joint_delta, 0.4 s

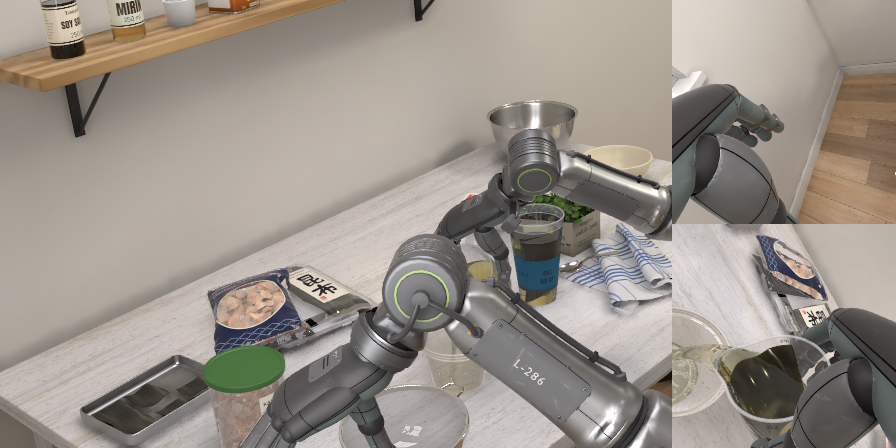R joints 4 17 118 -9 -92 20, 524 -424 136, -9 -21 -97, 92 -39 0, 76, tips 19 8 148, 26 102 149, 5 104 150, -15 98 144, -33 99 130. L joints 34 14 98 10 -94 11, 729 265 267, 0 0 -100, -100 0 0, 114, tips 18 13 147, 25 -124 148, 5 -124 149, -15 -125 145, -33 -123 122. Torso joints 865. Camera 636 1194 935, 6 -92 -39, -99 -2 -10

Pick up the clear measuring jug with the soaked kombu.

R512468495434484454485t501533496i499482499m500488498r500497500l500501500
